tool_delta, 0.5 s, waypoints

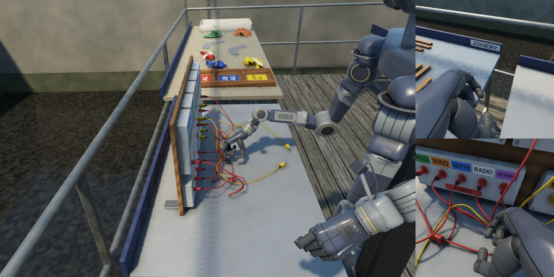R 85 769 1054, -7 86 -51, -100 -4 7, 8, tips 18 30 106, 18 64 108, 6 44 74, -10 40 66, -21 39 59. L 209 567 465, -39 79 48, 80 3 60, 15, tips 17 -26 106, 17 -68 108, 7 -44 74, -10 -40 66, -22 -39 60. Base. Camera 809, -2 53 85, 100 3 0

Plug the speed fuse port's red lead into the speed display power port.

R505500533500500500499t500500500i499499499m500500500r500500500l500500499 L500500500500500500501t500500500m500500500r500500500l500500500 B500500500
